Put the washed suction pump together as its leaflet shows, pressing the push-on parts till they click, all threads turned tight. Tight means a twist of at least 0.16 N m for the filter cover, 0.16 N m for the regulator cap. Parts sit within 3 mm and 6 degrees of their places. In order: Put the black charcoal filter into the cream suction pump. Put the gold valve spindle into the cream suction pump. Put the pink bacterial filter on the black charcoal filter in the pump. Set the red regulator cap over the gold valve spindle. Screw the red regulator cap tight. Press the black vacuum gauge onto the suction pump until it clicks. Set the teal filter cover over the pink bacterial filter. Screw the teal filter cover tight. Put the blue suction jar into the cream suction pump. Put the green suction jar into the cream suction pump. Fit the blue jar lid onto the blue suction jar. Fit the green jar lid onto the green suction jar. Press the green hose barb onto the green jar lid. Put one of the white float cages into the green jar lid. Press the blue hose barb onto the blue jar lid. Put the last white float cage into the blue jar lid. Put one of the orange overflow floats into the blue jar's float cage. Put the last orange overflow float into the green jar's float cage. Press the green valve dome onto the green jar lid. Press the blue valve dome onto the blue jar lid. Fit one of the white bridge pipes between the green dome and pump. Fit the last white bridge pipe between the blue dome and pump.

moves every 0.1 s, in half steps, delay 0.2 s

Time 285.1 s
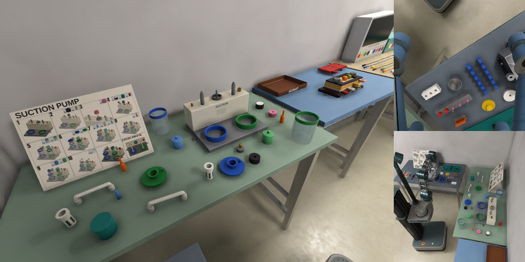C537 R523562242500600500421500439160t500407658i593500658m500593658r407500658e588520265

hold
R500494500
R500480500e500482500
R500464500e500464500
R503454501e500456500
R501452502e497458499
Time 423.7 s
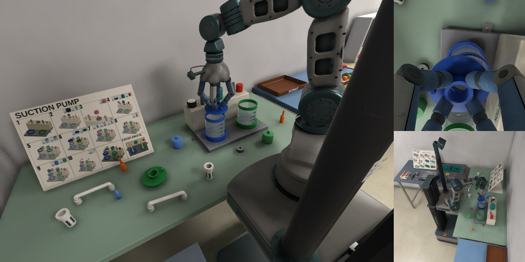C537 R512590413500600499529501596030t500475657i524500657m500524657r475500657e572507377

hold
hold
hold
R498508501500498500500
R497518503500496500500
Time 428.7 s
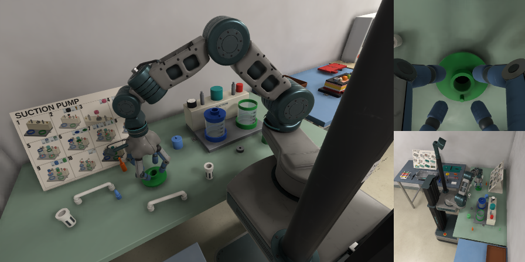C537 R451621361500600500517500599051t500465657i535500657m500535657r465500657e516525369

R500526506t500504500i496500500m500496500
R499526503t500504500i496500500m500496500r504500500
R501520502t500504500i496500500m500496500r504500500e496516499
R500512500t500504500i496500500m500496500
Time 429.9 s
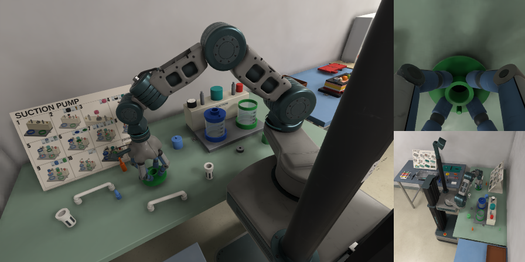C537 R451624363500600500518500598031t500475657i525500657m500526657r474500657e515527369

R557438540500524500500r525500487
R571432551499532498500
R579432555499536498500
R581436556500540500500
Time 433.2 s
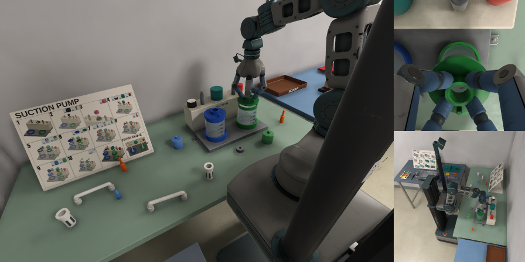C537 R550596433500600500595500468030t500476656i524500657m500525657r475500657e587508375

R500534500
R500536500
R500534500
R500522500
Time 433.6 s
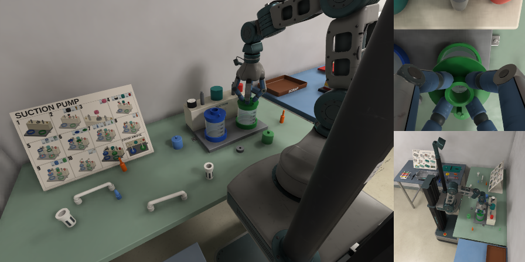C537 R550597433500600501595500467030t500476656i524500656m500525656r475500656e587508376

R500510500
R500498500
R500488500
R500486500
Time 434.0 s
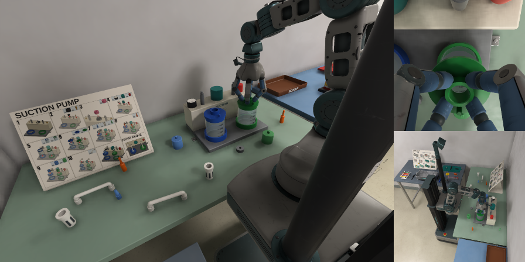C537 R550597433500600500595500467030t500476656i524500656m500525656r475500656e587508376

hold
hold
hold
R499506498t500508496i487500494m500486494r513500494
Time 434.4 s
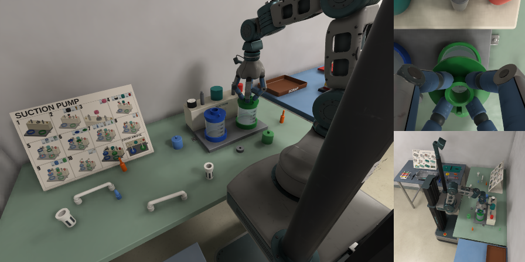C537 R550596433500600500595500468030t500476656i524500656m500525656r475500656e587508375

R499514498t500500501i500500501m500500499r500500499
Rt500498500i502500500m500502500r498500500
R498498501t500496500i504500500m500504500r496500500
R499484503500498500500
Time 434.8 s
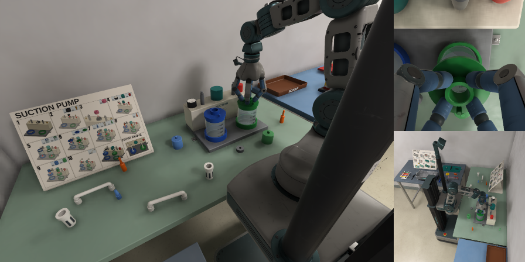C537 R550597433500600500595500468034t500474657i526500657m500527657r473500656e587508375

R499466504500496500500
R501452510500486500500r501500500
R502446525500472500500t500499500i502500500m500501500r499500500
R502444546500456500500t500498501r499500501
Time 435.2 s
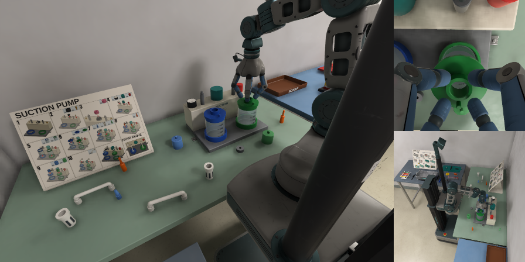C537 R550591434500600500596500472039t500471657i529500657m500530657r470500656e587507375

R504444564500446500500t500498501i502500501m500502501r498500501
R502458577500442500500
R501476588499446498500t500499500i502500500
R498496597499462498500i501500500r499500500
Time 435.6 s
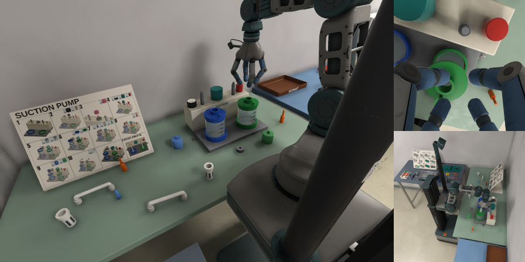C537 R551579446499600500600501510043t500469657i531500657m500531657r469500657e584509382

R496510598500478500500e468536584
R497520587502476499500e472542576
R497526575502464499500
R495532569503446501500
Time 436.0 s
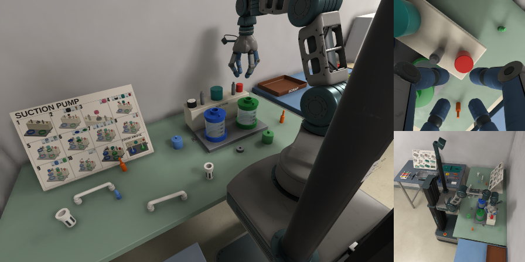C537 R551580467500600499594500533044t500468657i532500657m500532658r468500657e577516400

R495538569503434501500
R496544566502428499500
R495550563502430499500
R495564563500440500500
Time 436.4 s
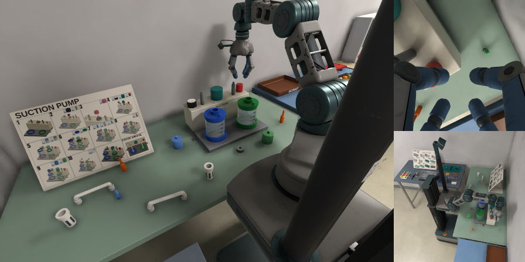C537 R550589483500600499564500577044t500468657i532500657m500532658r468500657e572525413

R497580562500454500500
R496596552503470501500e489560545
R495600537503486501500e495556531
R500582519502494499500e495540518
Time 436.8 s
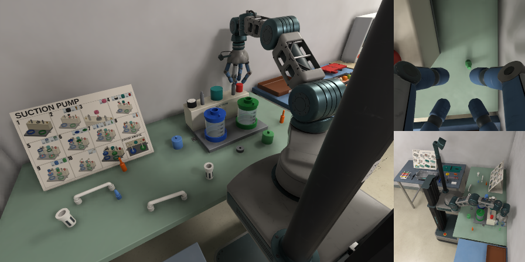C537 R549605494500600499540501592044t500468657i532500657m500532658r468500657e568537425

R499556509
R499528503
hold
hold
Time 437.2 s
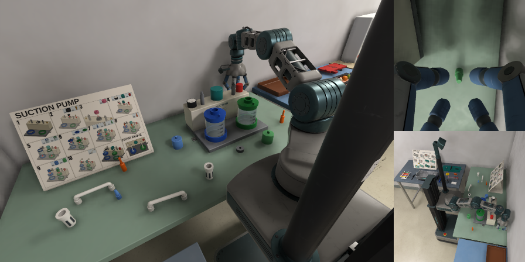C537 R549618497500600499537500593044t500468657i532500657m500532658r468500657e567544428

hold
R499508498500496500500t500505500i495500500m500495500r505500500
R499516498500492500500
R500524500500492500500t500505500i495500500m500495500
R500528500t500505500i495500500m500495500r505500500
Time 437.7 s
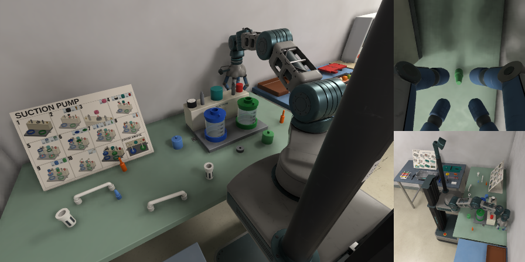C537 R549619497500600500535500594039t500471657i530500657m500530658r470500657e568544428

R500530500500498500500t500505500i495500500m500495500r505500500
R500528500t500505500i495500500m500495500r505500500
R500524500t500505500i495500500m500495500r505500500
R500520500t500505500i495500500m500495500r505500500
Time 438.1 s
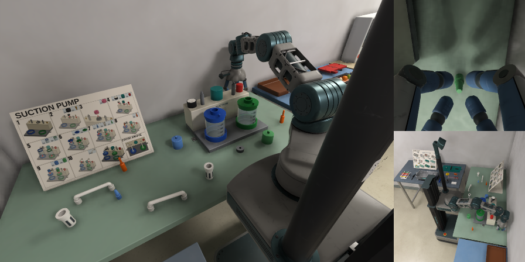C537 R549625497500600500532500595027t500477657i524500657m500524658r476500657e568546429

R500510500t500505500i495500500m500495500r505500500
Rt500505500i495500500m500495500r505500500
Rt500505500i495500500m500495500r505500500
Rt500505500i495500500m500495500r505500500
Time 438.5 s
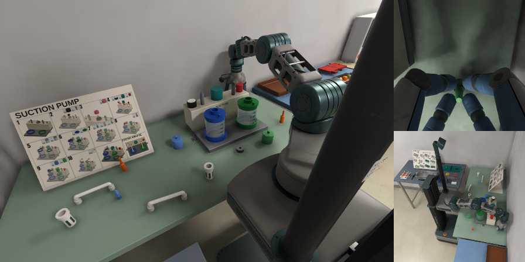C537 R549628497500600500532500595013t500484657i517500658m500517658r482500657e567547429

Rt500503500i495500500m500497500r505500500
Rt500500499i497500500m500500499r500500499
R500498500t500505497i493500496m500491495r507500496
R500480500t500510495i487500492m500484492r514500492
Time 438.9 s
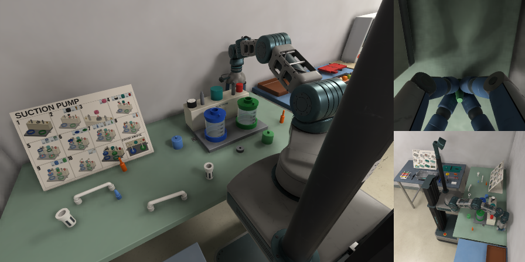C537 R549628497500600500532500595010t500487658i514500658m500516658r485500658e568547429

R499454498t500513493i482500489m500480489r519500490
R500424494i483500490
R502402487e506462479
R506390473e512456471
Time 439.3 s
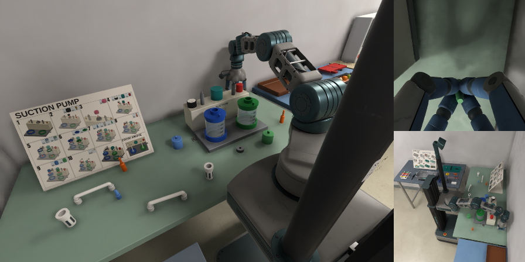C537 R549619496500600500532500595006t500488657i512500657m500514657r487500657e568543428

R508390460t500511494
R509398443
R510408425
R514420412
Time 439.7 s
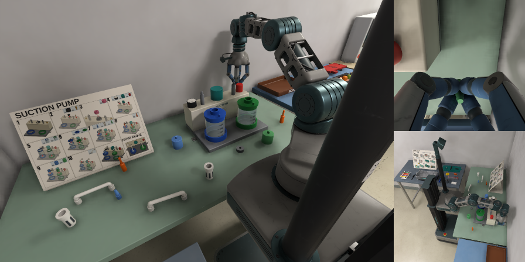C537 R550595488500600501532499595006t500488657i512500657m500514657r487500657e571531419

R514434401
R514450393498500501500
R514460388
R515472384
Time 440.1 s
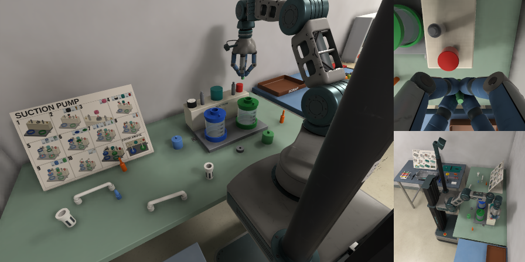C537 R553581467500600501532499595006t500488657i512500657m500514657r487500657e579517399

R513482382
R510494381
R505508385
R498530402
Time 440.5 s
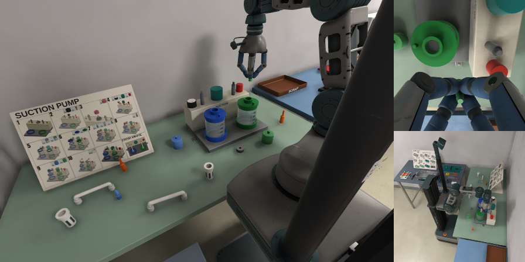C537 R556576442500600501532499595006t500488657i512500657m500514657r487500657e588508377

R491550425
R492554454
R495544478
R498524492
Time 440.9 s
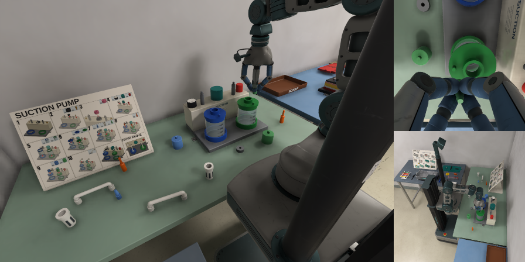C537 R554585426500600501532499595006t500488657i512500657m500514657r487500657e593506366

R499508498
hold
hold
R500512500
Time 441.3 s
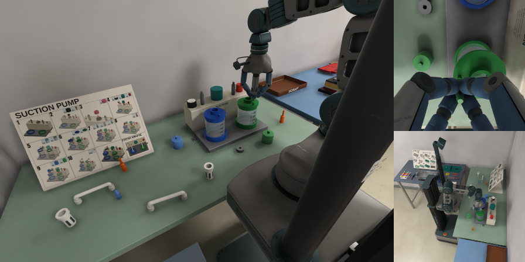C537 R554588425500600500532500595006t500488657i512500657m500514657r487500657e593506366

R500524500
R498530501
R500534500
R499534498
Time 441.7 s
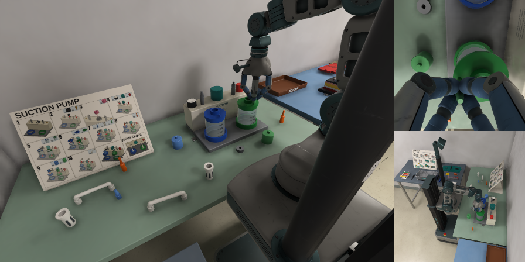C537 R554592425500600500532500595006t500488657i512500657m500514657r487500657e592506367

R501534497
R502534499
hold
R503520501
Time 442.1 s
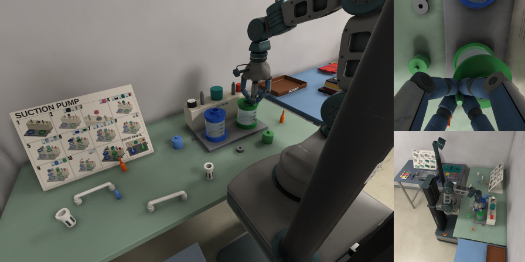C537 R554595424499600501532499595005t500489656i512500656m500513657r487500657e592506368

R503506501
R503496501
R503486501
R500486500e503504497
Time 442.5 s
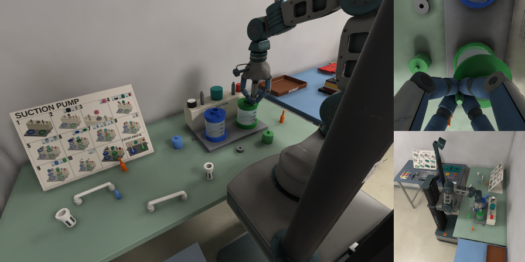C537 R554594424500600500532500595006t500488657i512500656m500514657r486500657e592507367

Re502504499
hold
hold
hold
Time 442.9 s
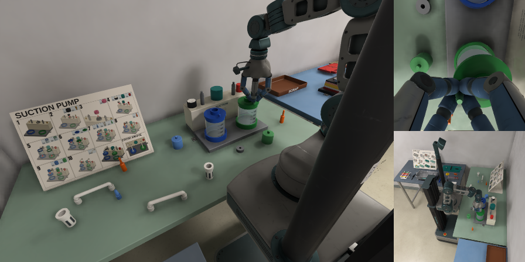C537 R554592424500600500532500595006t500488657i512500657m500514657r486500657e593507367

hold
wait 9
R500508500t500508496i488500494m500486493r513500493
R500514500t500502499i497500498m500496498r504500498
R500510500t500499500i501500500m500501500r499500500
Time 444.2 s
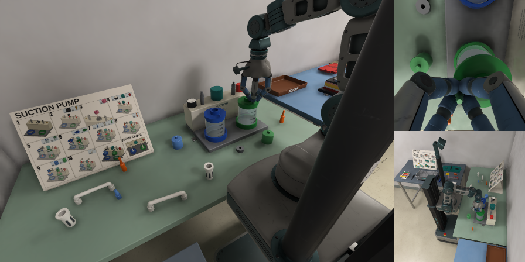C537 R554593424500600500532500595006t500488657i512500657m500514657r486500657e592507367

R500498500t500497500i503500500m500503500r497500500
R500484500t500494500i505500500m500505500r495500500
R500464500t500480500i519500500m500518499r481500499
R496448493t500480501i520500501m500519500r481500500
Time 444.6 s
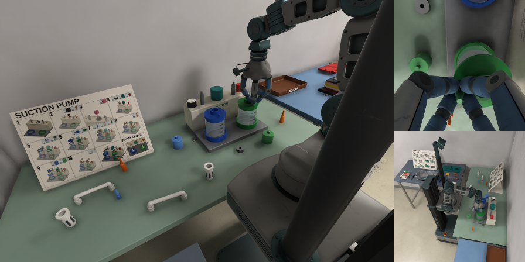C537 R554593425500600500532500595013t500485657i515500657m500517658r483500657e593507367

R486442482t500486500i515500500m500514500r486500500
R465446457i507500500m500506500
R446458431
R435484416
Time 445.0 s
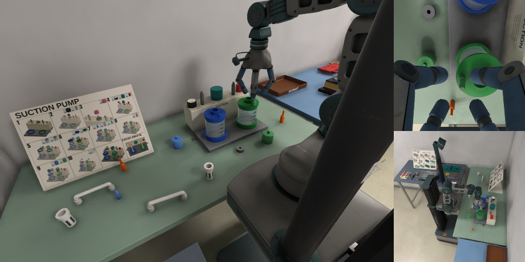C537 R550581420500600500532500595050t500465657i534500657m500535658r465500657e594506363

R429508411e496498489
R428528412
R429538409
R428546414
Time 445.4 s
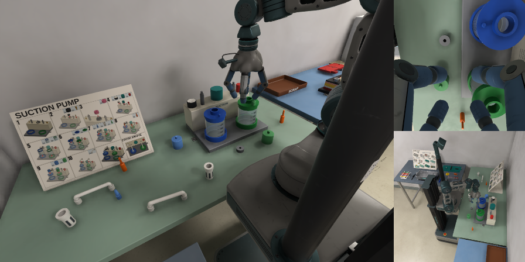C537 R536581401500600501532499595051t500465657i535500657m500535657r465500658e594505361

R431550415
R433550415e457500529
R431552415e447500536
R430554420e433502532
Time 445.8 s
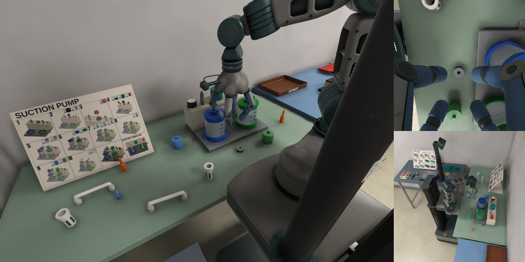C537 R521591382500600501532499595051t500465657i535500657m500535657r465500658e587506365

R434556418e423504521
R442562424e416506512
R450566436e418508506
R466558460
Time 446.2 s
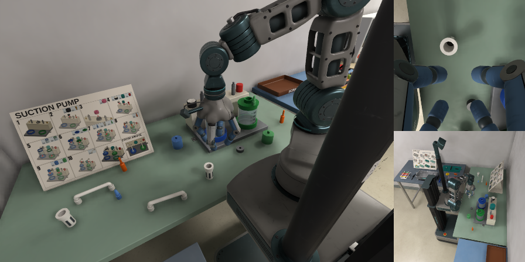C537 R506603365501600500532499595051t500465657i535500657m500535657r464500658e571506370

R483544480
R496524493
hold
hold
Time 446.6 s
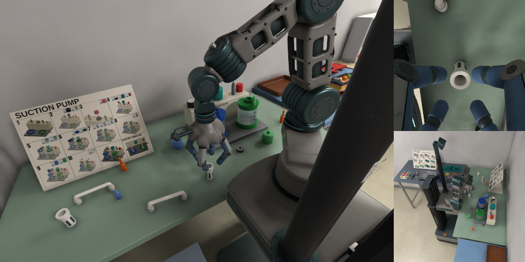C537 R502613359500600500532500595051t500465657i535500657m500535657r464500658e561508369

hold
R499514503t500504500i495500500m500495500r505500500
R499528504
R499534504t500504500i495500500m500495500r505500500
